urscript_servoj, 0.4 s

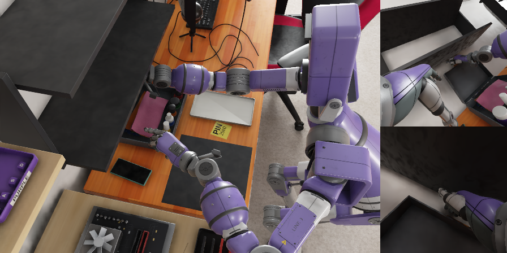R joints 102 4 -30 41 -164 -5 -166, 874 -52 252, 89 29 -34, 33 10 94, 0, tips 64 96 80, 23 81 105, 4 84 111, -14 78 105. L joints 122 68 -88 125 9 -32 80, 606 146 208, 65 -30 -70, -64 30 -71, 71, tips 15 12 123, 15 -106 124, 7 -43 74, -10 -40 66. Torso joints 258. Base. Camera 363 683 1128, 14 -56 -82, -97 -23 -1
servoj([1.7879, 0.0711, -0.5225, 0.7237, -2.8658, -0.0884, -2.8965]) # right
rq_move(255) # right
set_thumb([0.064, 0.096, 0.080]) # right
set_index([0.023, 0.081, 0.105]) # right
set_middle([0.004, 0.084, 0.111]) # right
set_ring([-0.014, 0.078, 0.105]) # right
servoj([2.1229, 1.1943, -1.5414, 2.1773, 0.1593, -0.5578, 1.3983]) # left
rq_move(65) # left
set_thumb([0.015, 0.012, 0.123]) # left
set_index([0.015, -0.106, 0.124]) # left
set_middle([0.007, -0.043, 0.074]) # left
set_ring([-0.010, -0.040, 0.066]) # left
set_torso([0.258])
set_base([0.000, 0.000, 0.0000])

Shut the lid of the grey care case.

servoj([1.8845, 0.0178, -0.5650, 0.4906, -2.8617, -0.2102, -2.8682]) # right
set_thumb([0.064, 0.096, 0.079]) # right
rq_move(64) # left
